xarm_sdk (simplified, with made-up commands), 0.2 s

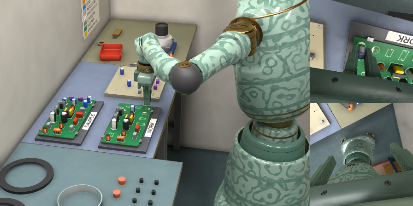R 402 -129 301, 0 0 -100, 0 -100 0, 110. L 407 344 40, 0 0 -100, -21 98 0, 13. Base. Camera -228 1787 953, 33 -80 -51, -92 -39 1
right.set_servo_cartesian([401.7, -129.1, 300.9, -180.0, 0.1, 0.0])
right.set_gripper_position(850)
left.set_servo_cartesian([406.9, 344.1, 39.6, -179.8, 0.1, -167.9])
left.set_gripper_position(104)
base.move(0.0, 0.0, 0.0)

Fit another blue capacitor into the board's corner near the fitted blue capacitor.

right.set_servo_cartesian([401.8, -129.2, 300.9, -180.0, 0.1, 0.0])
left.set_servo_cartesian([406.4, 343.9, 39.5, -179.9, 0.0, -168.1])
left.set_gripper_position(3)
base.move(0.1, 0.0, 0.0)
